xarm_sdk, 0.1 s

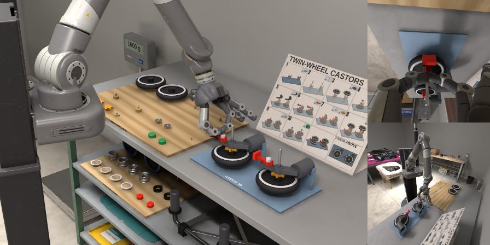R 545 -48 98, 18 -38 -91, 93 36 4, 0, tips 0 -11 157, 30 124 158, 0 8 159, -30 125 157. Base. Camera -77 -1482 907, 29 85 -44, 95 -32 0
arm.set_servo_cartesian([545.5, -48.5, 97.6, 177.8, 25.0, 110.3])
arm.set_gripper_position(0)
arm.move_thumb(0.0, -11.4, 156.8)
arm.move_index(30.3, 124.0, 157.6)
arm.move_middle(0.0, 7.5, 159.4)
arm.move_ring(-30.3, 124.5, 157.0)
base.move(0.0, 0.0, 0.0)

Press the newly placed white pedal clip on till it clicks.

arm.set_servo_cartesian([546.0, -50.5, 95.6, 177.9, 24.9, 110.3])
arm.move_thumb(0.0, 2.6, 147.8)
arm.move_index(30.3, 119.0, 161.6)
arm.move_middle(0.0, -15.5, 142.4)
arm.move_ring(-30.3, 117.5, 163.0)
